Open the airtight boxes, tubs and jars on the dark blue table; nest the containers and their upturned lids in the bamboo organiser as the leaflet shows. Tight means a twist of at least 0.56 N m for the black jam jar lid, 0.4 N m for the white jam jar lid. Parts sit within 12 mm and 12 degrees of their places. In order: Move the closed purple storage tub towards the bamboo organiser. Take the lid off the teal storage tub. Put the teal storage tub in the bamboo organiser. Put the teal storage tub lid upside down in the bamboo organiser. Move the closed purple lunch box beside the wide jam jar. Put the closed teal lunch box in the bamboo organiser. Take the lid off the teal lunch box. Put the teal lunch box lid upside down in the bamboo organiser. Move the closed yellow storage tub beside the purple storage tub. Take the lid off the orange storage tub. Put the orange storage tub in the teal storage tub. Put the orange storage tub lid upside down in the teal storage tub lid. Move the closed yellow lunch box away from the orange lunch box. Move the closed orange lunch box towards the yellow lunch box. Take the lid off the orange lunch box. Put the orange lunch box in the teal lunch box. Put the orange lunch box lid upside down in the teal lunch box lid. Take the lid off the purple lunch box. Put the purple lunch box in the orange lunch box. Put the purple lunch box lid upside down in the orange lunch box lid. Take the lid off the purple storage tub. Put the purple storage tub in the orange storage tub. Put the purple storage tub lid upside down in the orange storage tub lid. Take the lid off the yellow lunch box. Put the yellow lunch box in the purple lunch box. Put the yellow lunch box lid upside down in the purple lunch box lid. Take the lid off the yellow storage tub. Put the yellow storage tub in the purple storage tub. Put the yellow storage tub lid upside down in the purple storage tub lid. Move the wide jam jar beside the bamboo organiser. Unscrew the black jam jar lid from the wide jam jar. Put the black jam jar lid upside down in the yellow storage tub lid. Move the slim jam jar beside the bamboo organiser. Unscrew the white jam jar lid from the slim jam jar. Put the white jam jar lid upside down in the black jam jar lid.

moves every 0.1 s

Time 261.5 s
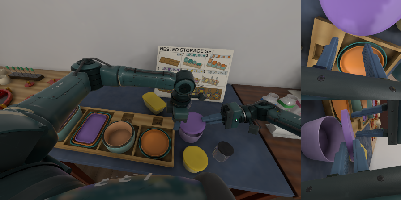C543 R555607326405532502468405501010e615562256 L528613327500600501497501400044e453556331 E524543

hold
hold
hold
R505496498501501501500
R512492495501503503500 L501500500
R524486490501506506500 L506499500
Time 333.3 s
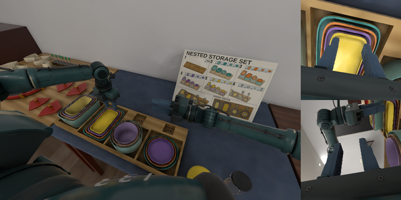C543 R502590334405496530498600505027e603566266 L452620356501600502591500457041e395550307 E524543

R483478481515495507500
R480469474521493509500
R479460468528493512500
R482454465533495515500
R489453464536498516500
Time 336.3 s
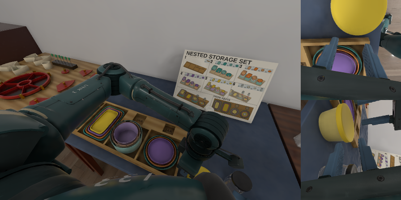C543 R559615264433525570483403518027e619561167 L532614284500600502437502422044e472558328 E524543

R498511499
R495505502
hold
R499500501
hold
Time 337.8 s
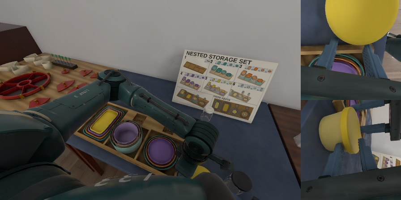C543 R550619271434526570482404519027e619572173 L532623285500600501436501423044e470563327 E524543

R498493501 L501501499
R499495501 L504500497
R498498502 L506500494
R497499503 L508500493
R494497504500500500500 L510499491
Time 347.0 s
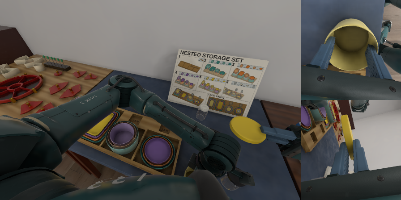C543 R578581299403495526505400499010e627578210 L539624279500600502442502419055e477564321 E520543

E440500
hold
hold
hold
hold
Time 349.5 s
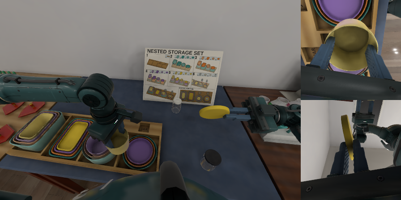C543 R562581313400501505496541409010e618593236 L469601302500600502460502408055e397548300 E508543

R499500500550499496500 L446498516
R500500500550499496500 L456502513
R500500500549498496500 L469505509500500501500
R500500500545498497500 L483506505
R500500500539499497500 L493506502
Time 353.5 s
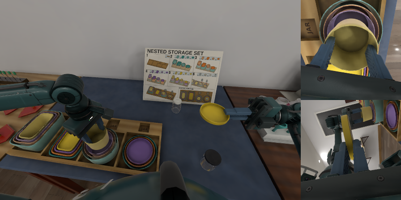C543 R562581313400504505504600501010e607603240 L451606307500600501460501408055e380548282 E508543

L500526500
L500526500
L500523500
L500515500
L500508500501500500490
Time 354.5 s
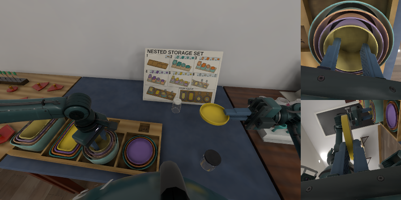C543 R562581313400504505504600501010e607603240 L452620308500600502460502408036e381552282 E508543

hold
hold
R491501500 L500495500
R481503499 L500488500
R468506498 L500479500
R456509498 L500472500
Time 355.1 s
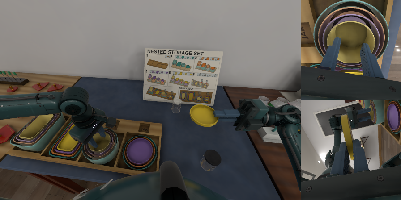C543 R551583312400504505504600501010e604605239 L452613308500600502460502408036e381551282 E508543

R445511498 L500465500
R440511498 L500461500
R439512497 L500459500
R439512497 L501460500
R443511498 L506463500e506485507
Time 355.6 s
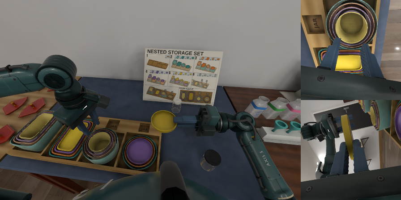C543 R518589311400504505504600501010e591613240 L452591307500600503460502408036e380544282 E508543

R451509499 L514469501499500500512e512484516
R464507499501500500500 L527478503
R477505499 L539486504
R489503500 L549493505
L556498505
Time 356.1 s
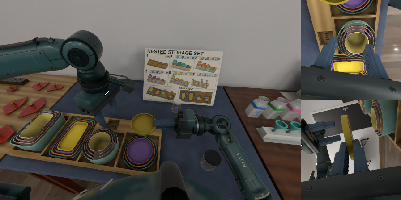C543 R503592311400504505504600501010e582616242 L472582309499600502460501408048e395538298 E508543

L557502505
L552504504
L541505503499500500500e539497519
L529507503
L516507502
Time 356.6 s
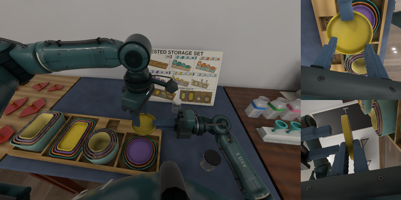C543 R503592311400504505504600501010e582616242 L494585311498600501460500408048e419537312 E508543

L506506501
hold
L500501500
hold
hold
L500506500501500500500
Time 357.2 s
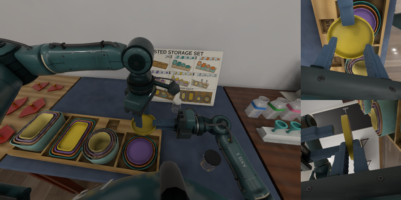C543 R503592311400504505504600501010e582616242 L495586311499600501460501408048e420538313 E508543

L500513501
L500514501
L500511500
L500506500
L500502500501500499528
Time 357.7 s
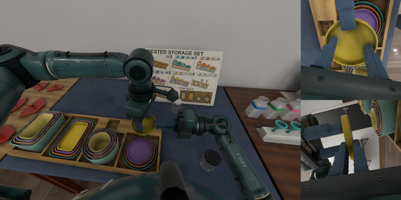C543 R503592311400504505504600501010e582616242 L495592311499600502460501408048e420541313 E508543

hold
L500500500500500500500
hold
hold
hold
hold
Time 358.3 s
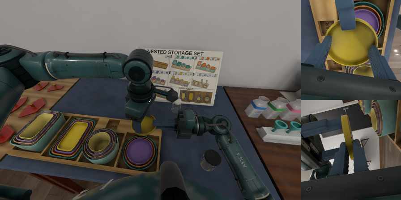C543 R504592311400504505504600501010e582616241 L495592312499600503460502408066e420541313 E508543

hold
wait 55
R500500500500500500517
hold
hold
hold
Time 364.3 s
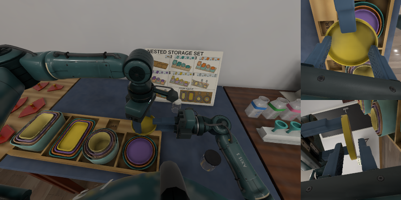C543 R503592311400504505504600501027e582616241 L495592312499600502460502408066e420541313 E508543

R501500500
R506499500
R513499499 L500501499
R522499498 L499507498
R528499498 L497514496
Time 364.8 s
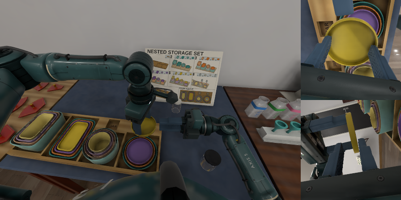C543 R511592310400504505504600501027e585615240 L495594311499600502460502408066e420542313 E508543

R525500499 L495525493
R517500500 L493535491
R508499500 L492543489
L492546488499500500500e492522496
L494540491e495517497
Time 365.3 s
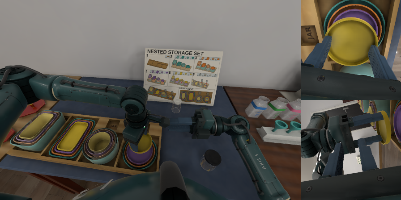C543 R517591310400504505504600501027e589614238 L491615306499600502460501408066e417552311 E508543

L495530494
L497519496
L499510498
hold
L500501500
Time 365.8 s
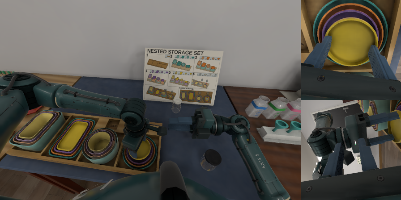C543 R517591310400504505504600501027e589614239 L490622304499600502460501408066e416556310 E508543

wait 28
L500501500
L499506501500500499500
L499511501499500498500
L499512501
L500510501500500500490
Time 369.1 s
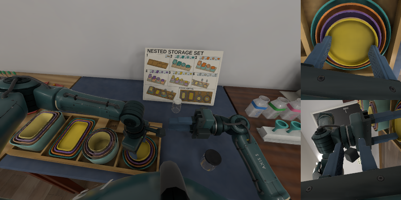C543 R517591310400504505504600501027e590614239 L490626305501600501460501408066e415558309 E508543

L500505500500500500490
L500501499500500500490
L500500500500500500496
hold
hold
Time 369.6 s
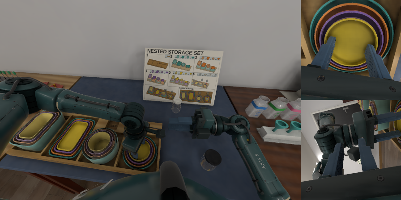C543 R517591310400504505504600501027e589614239 L490627305501600501460501408053e415559309 E508543

hold
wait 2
L500495500
L500490500
L500482500
L500475500
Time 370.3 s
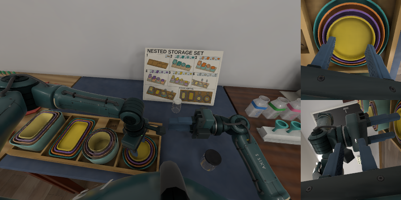C543 R517591310400504505504600501027e589614239 L490621305501600501460501408053e415557310 E508543

L500471500
L500472500
L500479500500500500500
L500486499
L500493500
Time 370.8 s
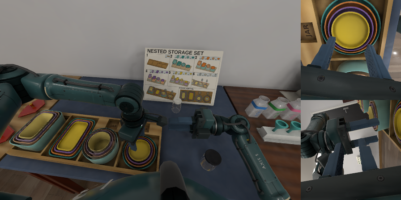C543 R517591310400504505504600501027e589614239 L490610304501600501460501408053e414551310 E508543

hold
hold
hold
hold
B500504500
B500511500
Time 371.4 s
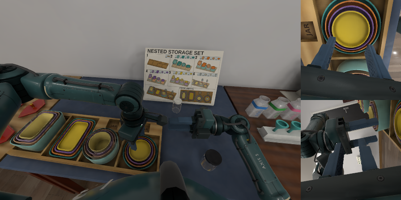C543 R517591310400504505504600501027e590614239 L490610305501600501460501408053e414550310 E508543

L499500500 B500518500
B500524500
B500529500
B500531500
B500532500
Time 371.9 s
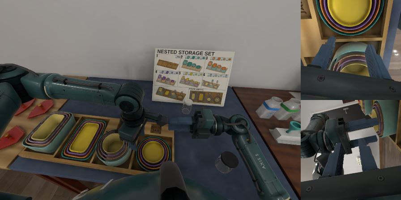C543 R517591310400504505504600501027e591614238 L490610305501600501460501408053e416550310 E508543

B500530500
B500526500
B500521500
B500515500
B500507500
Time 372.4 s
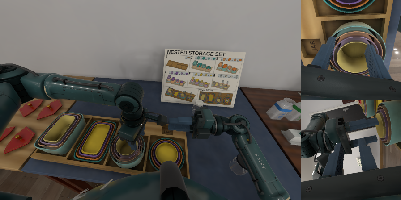C543 R517591310400504505504600501027e590614238 L490610305501600501460501408053e415550310 E508543

hold
hold
hold
hold
hold
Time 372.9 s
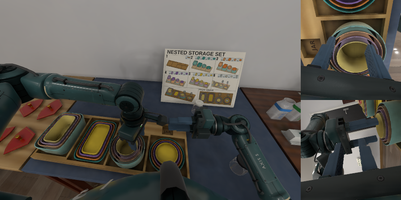C543 R517591310400504505504600501027e589614239 L490610305501600501460501408053e414550310 E508543

R501500500499500500540
R506502497496502500540
R514504494492505499540
R525506489485509499533
R534508484479512500500
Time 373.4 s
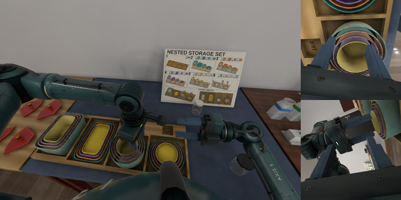C543 R526593306401507514504598483060e594613231 L490610305501600501460501408053e414550310 E508543

R542511479474515501500
R548513477470518502500
R551514477469519504500e516477439
R551513477470520506500
R551513476471521508500
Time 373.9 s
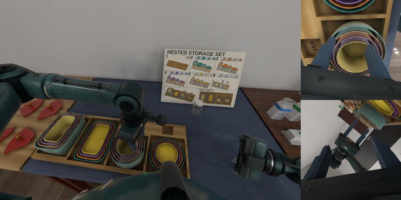C543 R553600294411516542483574435070e605601199 L490610305501600501460501408053e414550310 E508543

R551514476472521509500
R552514477473522511500
R553515477474523513500
R552517477476523514500
R550519478478522514500
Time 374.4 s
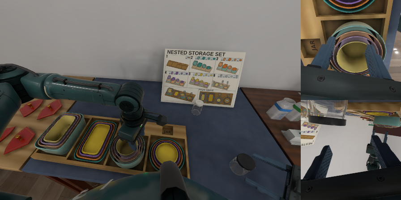C543 R581608281429525566440528425070e599588174 L490610305501600501460501408053e414550310 E508543

R544522481482520513500
R535523486486517512500e481504490
R523520494490513509500e485509497
R511515500493508506500e494505500
R503509503
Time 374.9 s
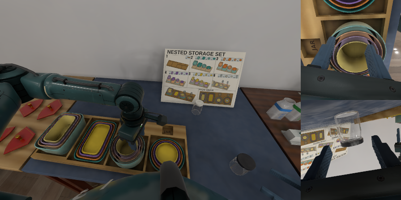C543 R595618276442529576421501439070e593587169 L490610305501600501460501408053e414550310 E508543

R498504504
R498502503500501500500
hold
hold
hold
R497501503
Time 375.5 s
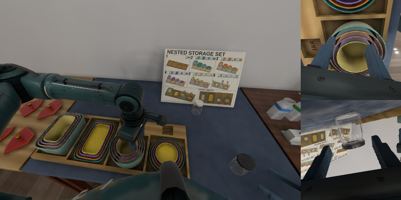C543 R594619277442529576420500440070e592588170 L490610305501600501460501408053e414550310 E508543

R494502507
R491503512
R489505516500499499500
R488506517
R488506516
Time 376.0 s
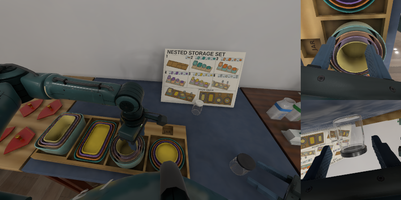C543 R589621284442529576421501439070e595591174 L490610305501600501460501408053e414550310 E508543

R488506515
R489505514
R492503510
R496502506499500500473
hold
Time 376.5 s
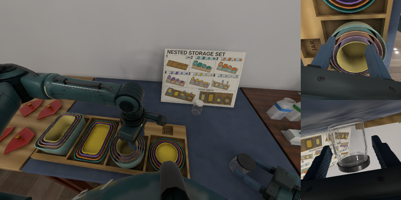C543 R584623290442530576421501439069e596593178 L490610305501600501460501408053e414550310 E508543

hold
hold
hold
hold
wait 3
R500495500
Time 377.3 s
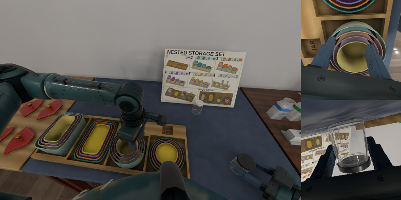C543 R584623290442530576421501439054e597593178 L490610305501600501460501408053e414550310 E508543

R499489500
R499484500
R500482500
R500483500
R500486500501500501500
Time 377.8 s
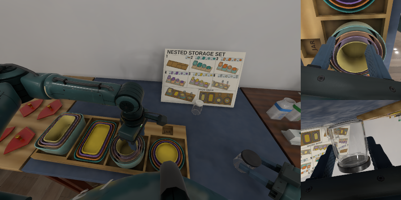C543 R584615290442530576421501439054e599590176 L490610305501600501460501408053e414550310 E508543

R500492500
hold
hold
R500499500
R500495500e501493499 L500495500e500495500
R500488500e501485499 L500487500e500487500
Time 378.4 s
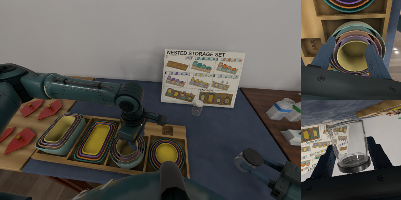C543 R584613290442529576421501439054e599591176 L490609305501600501460501408053e414551310 E508543

R500481500e501480499 L500480500e500480500
R500476500e501478499 L500476500e500478500
R500474500e501477499 L500475500e500477500
R500476500e500478499 L500477500e500478500
R500478500e500479499 L500479500e500479500
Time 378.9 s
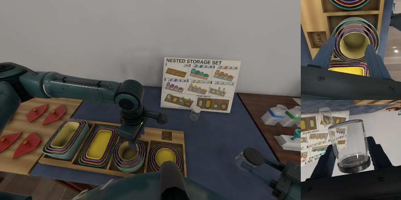C543 R584612290442529576421500439054e600590176 L490608305501600501460501408053e414551310 E508543

R500482500e499481500 L500482500e500481500
R500489500e498485501 L500489500e500485500
Re498493500
hold
hold
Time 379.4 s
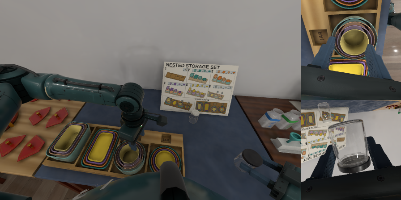C543 R584614290442529576421501439054e599590176 L490610305501600501460501408053e414550310 E508543

hold
hold
R498495501
R495492502500499499500
R486491505499496499500
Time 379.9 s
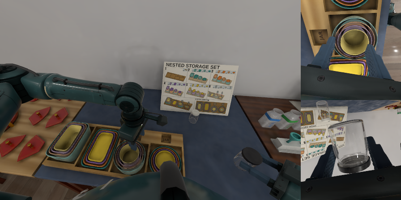C543 R582612291441530575422501438054e600589176 L490610305501600501460501408053e414550310 E508543

R476492510499492499500
R463496515500489499500
R453501519499486499500
R448505521499484498500
R446507521499483498500
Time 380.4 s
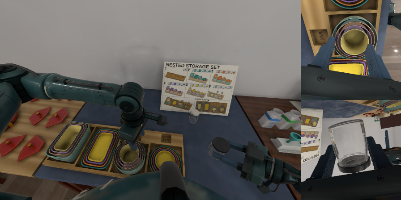C543 R558612301425532557440502420054e612590193 L490610305501600501460501408053e414550310 E508543

R446507522500483499500
R446507522500483499500e495527558
R446507522500483499500e484529559
R446507522500483499500e477527559
R445507522500483500500e470523559
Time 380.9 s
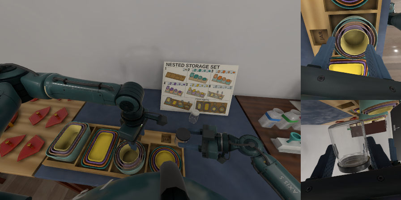C543 R528616313411534530469502405054e609604225 L490609305501600501460501408053e414550310 E508543

R445507522500483500500
R445506522500483501500
R445506522501483501500
R446509521501483501500
R449512521501483502500 L499500501500500500525
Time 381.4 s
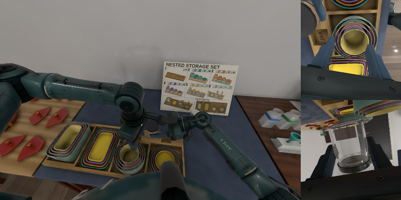C543 R498621325405532499501502400054e587609256 L490610305501600501460501408053e414550310 E508543

R453517519500485502500 L498501506500501500500
R459521517500487501500 L497503514500503500500
R469523512501491501500 L494506525500505500500
R480521508501494501500 L491509535500507501500
R490516504 L490512541500508501500
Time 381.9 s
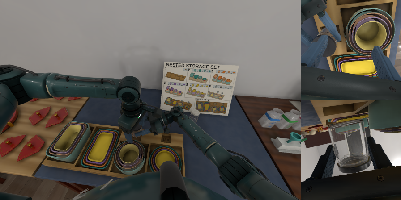C543 R481632332406529481521503402054e564603274 L487613318500600500452500412078e412551309 E508543

R496509501 L489513543501508501500
R499504500500500500500 L491513536501507501500
R500501500 L494512525501505500500
L497509514
L498506506
